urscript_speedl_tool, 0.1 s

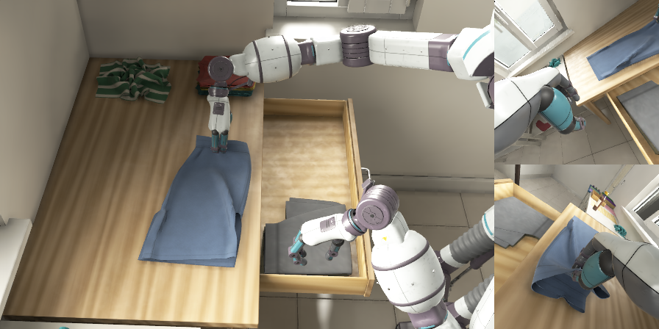R -70 1431 1392, -1 100 -5, -12 -5 -99, 0, tips 23 54 150, 28 72 154, 6 68 152. L 186 1288 868, 0 100 0, 100 0 1, 45, tips 22 -25 153, 30 -91 154, 6 -91 155. Base. Camera 1618, 1 74 67, 100 -1 0

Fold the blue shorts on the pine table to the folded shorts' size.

speedl(in_tool([-0.004, 0.006, -0.007, 0.00, 0.00, 0.00]), a=5) # right
rq_move(255) # right
set_thumb([0.000, 0.000, 0.000]) # right
set_index([0.000, 0.000, 0.000]) # right
set_middle([0.000, 0.000, 0.000]) # right
speedl(in_tool([0.000, 0.000, 0.000, 0.00, 0.00, 0.00]), a=5) # left
rq_move(158) # left
set_thumb([0.000, 0.000, 0.000]) # left
set_index([0.000, 0.000, 0.000]) # left
set_middle([0.000, 0.000, 0.000]) # left
set_base([0.000, 0.000, 0.00])
